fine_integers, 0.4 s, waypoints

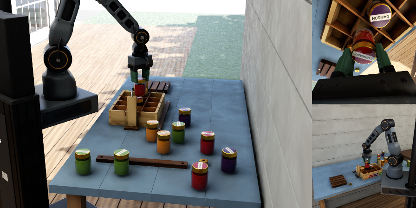R 356 -177 960, 0 0 -100, -99 16 0, 47. Base. Camera -873 -1470 1492, 67 65 -34, 70 -72 1
35569,-17720,96044,-20379,23898,83,4681,0,0,0

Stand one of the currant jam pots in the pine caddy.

35477,-17724,90671,-20375,23893,9,3941,3,-2,2
